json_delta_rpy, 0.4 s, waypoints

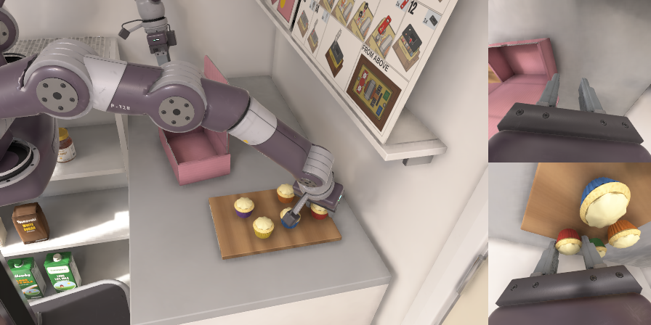R 668 -308 38, 42 28 -86, -56 83 -1, 45. L 455 218 156, 11 -21 -97, 30 94 -17, 39. Base. Camera 223 -825 683, 33 71 -63, 92 -40 4

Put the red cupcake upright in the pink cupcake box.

{"right": {"position": {"x": -0.2, "y": -0.7, "z": 12.2}, "rotation": {"roll": 0.0, "pitch": -0.1, "yaw": 0.0}, "grip": 0.45}, "left": {"rotation": {"roll": -0.1, "pitch": 0.0, "yaw": 0.0}}, "base": {"forward": 0.1, "left": 0.0, "turn_left": 0.0}}
